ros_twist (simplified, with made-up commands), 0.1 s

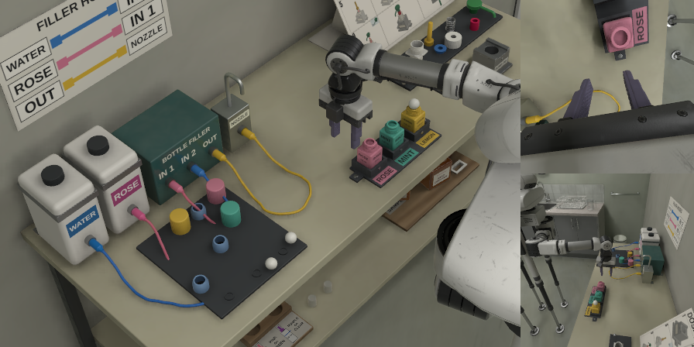R 650 -352 114, 0 0 -100, -97 24 0, 47. Base. Camera 32 884 1426, 40 -58 -72, -86 -51 -7

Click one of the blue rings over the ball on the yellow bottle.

twist: {linear: {x: 0.091, y: 0.223, z: -0.014}, angular: {x: 0.00, y: 0.00, z: 0.00}}
gripper: {position: 0.047}
cmd_vel: {linear: {x: 0.000, y: 0.000}, angular: {z: 0.00}}
